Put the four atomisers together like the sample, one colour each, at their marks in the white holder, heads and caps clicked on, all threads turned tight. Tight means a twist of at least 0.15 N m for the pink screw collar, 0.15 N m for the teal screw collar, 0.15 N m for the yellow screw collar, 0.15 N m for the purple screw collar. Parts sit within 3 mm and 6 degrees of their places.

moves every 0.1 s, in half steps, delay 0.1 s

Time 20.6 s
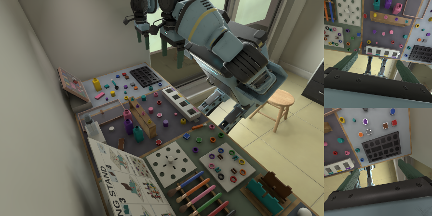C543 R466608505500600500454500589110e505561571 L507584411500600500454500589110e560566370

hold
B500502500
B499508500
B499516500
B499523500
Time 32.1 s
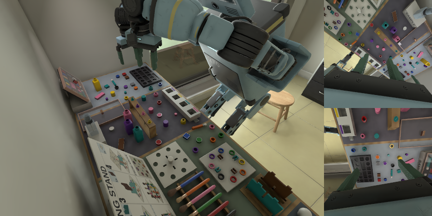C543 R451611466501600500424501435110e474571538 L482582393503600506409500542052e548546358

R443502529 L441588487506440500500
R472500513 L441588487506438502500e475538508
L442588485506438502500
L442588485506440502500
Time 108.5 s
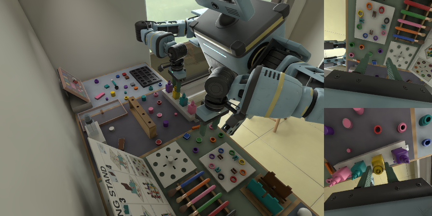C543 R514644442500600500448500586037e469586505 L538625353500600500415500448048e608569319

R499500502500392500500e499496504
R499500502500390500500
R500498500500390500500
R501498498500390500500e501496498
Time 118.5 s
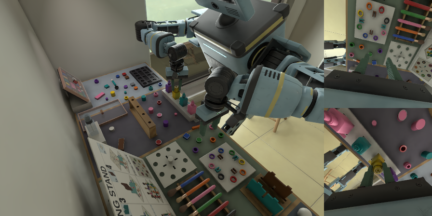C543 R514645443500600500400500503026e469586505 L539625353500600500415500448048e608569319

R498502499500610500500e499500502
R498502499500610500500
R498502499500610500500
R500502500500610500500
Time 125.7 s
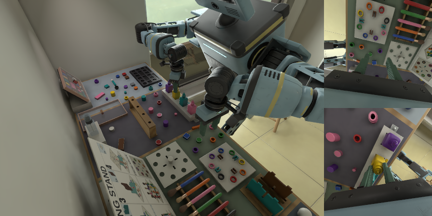C543 R514646443500600500539500592027e469589505 L539625353500600500415500448048e608569319

R498500499
hold
hold
R500500500499502502513
hold
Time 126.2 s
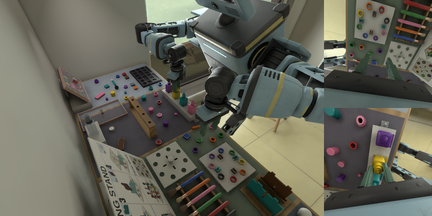C543 R514646443500600500556500583026e469589505 L539625353500600500415500448048e608569319

hold
hold
R500490500
R500468500
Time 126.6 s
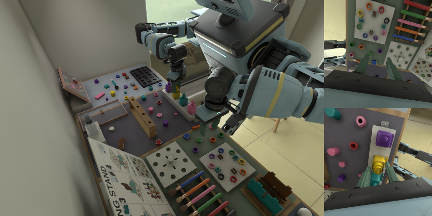C543 R514646442500600500557500582039e469589505 L538625353500600500415500448048e608569319

R498442501500496500500
R497422503501488498500e500450508
R487430509501466498500
R475462518500436500500
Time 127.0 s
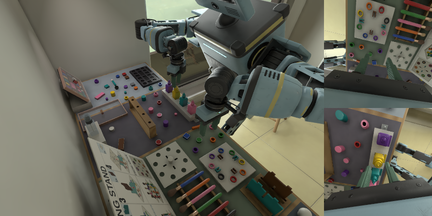C543 R514635443500600500553500585039e469582506 L538625353500600500415500448048e608569319

R466492526500416500500
R463508530500406500500
R464512528500402500500e497516551
R463512530500400500500e502512548
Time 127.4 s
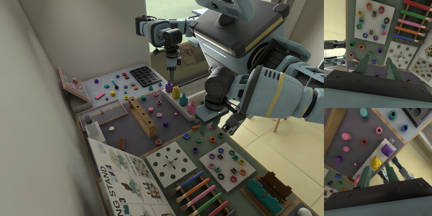C543 R507630448500600500499500600039e469582515 L538625353500600500415500448048e608569319

R461512529500400500500e504512549
R461512529499400502500
R461514529500400500500
R462512527500402500500
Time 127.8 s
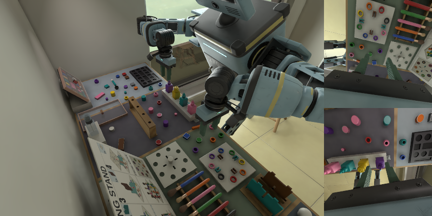C543 R499633454500600499431501572039e470585526 L539625353500600500415500448048e608569319

R462510527499402502500
R461510529499400502500e509504544
R463512530500400500500e510502540
R464512528500402500500e511506538
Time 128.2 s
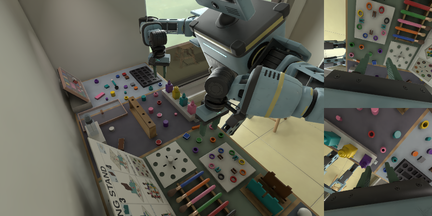C543 R491636461500600499400500506039e471588535 L538625353500600500415500448048e608569319

R461512529499402502500e513506538
R461512529499400502500e513504538
R464518528500404500500
R467530524500410500500
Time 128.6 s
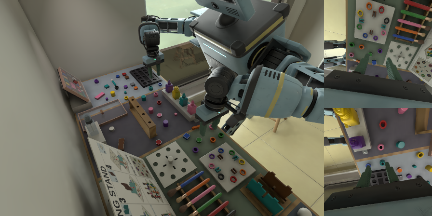C543 R483638467500600499422500437039e474589544 L538625353500600500415500448048e608569319

R472548522499422502500
R477570517499440502500
R485574511500462500500
R495562505502482501500e503520505
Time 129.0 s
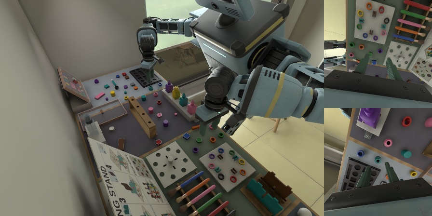C543 R476649472500600499469500405039e477594549 L539625353500600500415500448048e608569319

R499540502e501510498
R500518500
hold
hold
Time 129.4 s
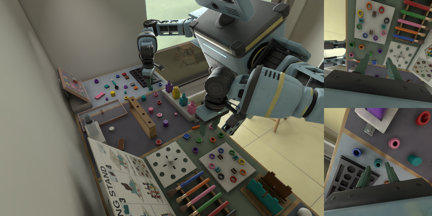C543 R476658472500600500477500403039e477597549 L539625353500600500415500448048e608569319

hold
hold
R498514499
R499530498
R499536498
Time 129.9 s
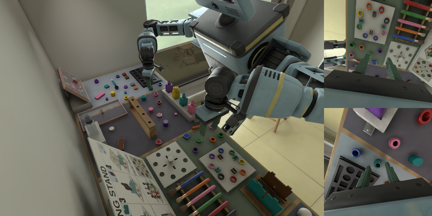C543 R475660472500600500477500403039e477598549 L539625353500600500415500448048e608569319

R500532500
R500520500
hold
hold
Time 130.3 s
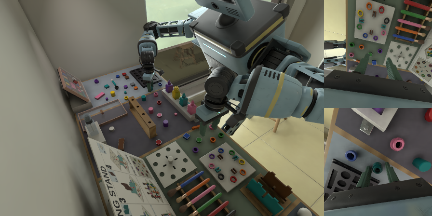C543 R475666472500600500477500403039e477601549 L538625353500600500415500448048e608569319

R500500500500500500480
hold
hold
hold
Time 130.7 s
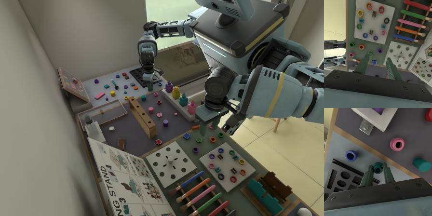C543 R475666472500600500477500403026e477601549 L538625353500600500415500448048e608569319

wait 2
R500480500500500500490
R502456501498498499500
R508426494498490499500
R516404488500480500500e490456491
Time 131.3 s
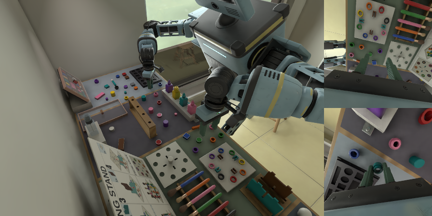C543 R476659472500600499478499402026e477599549 L538625353500600500415500448048e608569319

R527404474502464501500
R538420464502446501500
R547446456500434500500
R552468452501428498500
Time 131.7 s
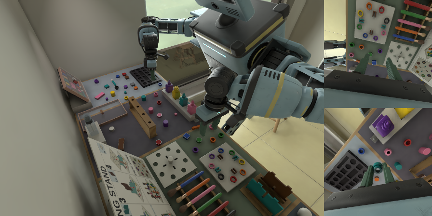C543 R482640466499600500510500401026e474591544 L539625353500600500415500448048e608569319

R555478448501424498500e481488431
R555482448500422500500e484488434
R557484449498422499500e490490429
R557486449498422499500e490494429
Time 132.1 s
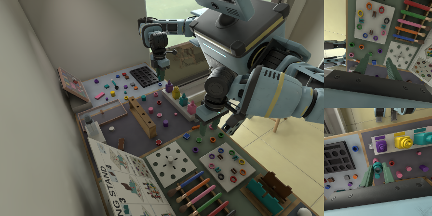C543 R494635455500600500563500423026e470588529 L538625353500600500415500448048e608569319

R556486451500422500500e493496426
R554482450500424500500e500492419
R555482448500424500500e505486419
R557486449500422500500
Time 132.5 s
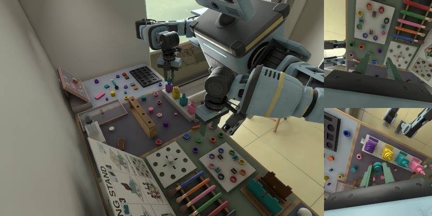C543 R506632443500600500596500471026e469586513 L538625353500600500415500448048e608569319

R555486448498422499500
R552488450498424499500
R551502455500430500500
R546516460500438500500
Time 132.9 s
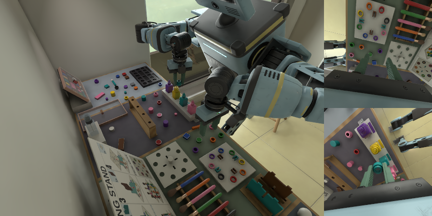C543 R518629432500600500596501528026e471585495 L539625353500600500415500448048e608569319

R530528473501460498500
R512532487501480498500
R503522497
hold
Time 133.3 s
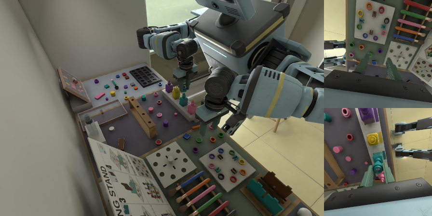C543 R523635427500600500585500553026e474589486 L538625353500600500415500448048e608569319

hold
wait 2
R500508500
R501516498
R501522498e501504498
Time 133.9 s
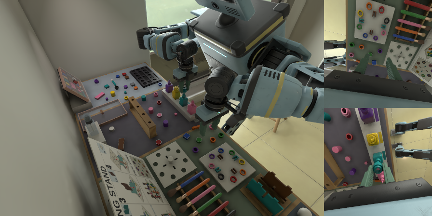C543 R523636427500600500585500552026e474590486 L538625353500600500415500448048e608569319

R500524500
R500522500
R500518500
R500518500
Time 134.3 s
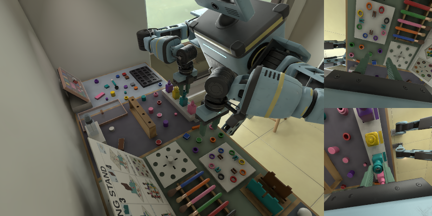C543 R524641427500600500585500552026e474591486 L538625353500600500415500448048e608569319

R500518500
hold
R500508500500508500500
R500508500500546500500
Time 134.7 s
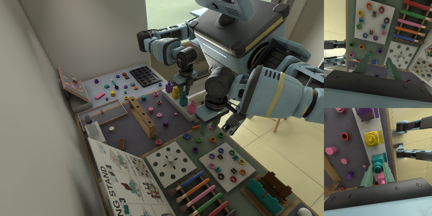C543 R524643427500600500585500552026e474593486 L539625353500600500415500448048e608569319

R500508500500586500500
R499508502500606500500
R499508502500612500500
R499508502500612500500
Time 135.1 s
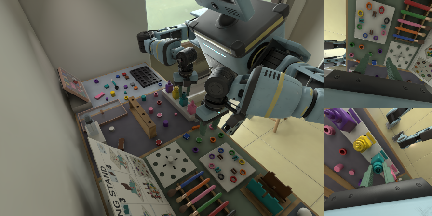C543 R524643427500600500600500502026e474594486 L539625353500600500415500448048e608569319

R499508502500610500500
R502508501500612500500e499508502
R502508501500612500500e499506502
R502508501500610500500
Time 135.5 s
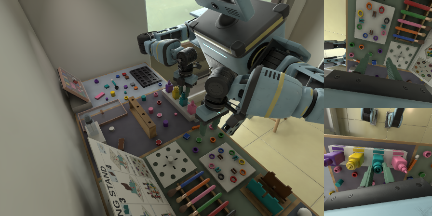C543 R524643427500600500569500427026e474596486 L539625353500600500415500448048e608569319

R502508501500610500500
R502508501501612498500
R502508501501612498500
R500508500500612500500
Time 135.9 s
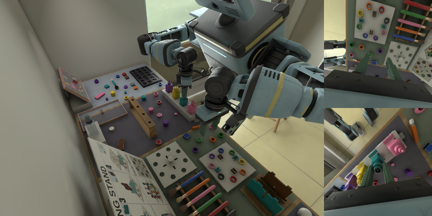C543 R524644427500600500493500400026e474598486 L539625353500600500415500448048e608569319

R502508501500612500500
R502508499500612500500e502512499
R501508498500610500500e498490499
R501508498500612500500e496480501
